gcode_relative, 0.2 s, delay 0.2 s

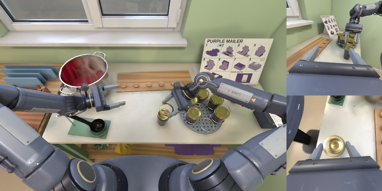R 395 -122 152, -14 59 -80, 97 23 0, 73. L 437 114 214, 36 -92 -15, -93 -36 0, 96. Base. Head 0 54. Camera 46 0 756, 58 0 -81, 0 -100 0

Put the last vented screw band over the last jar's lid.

T1 G91 G1 X-1.4 Y5.9 Z-12.8 A0.0 B0.0 C0.3 S62.8
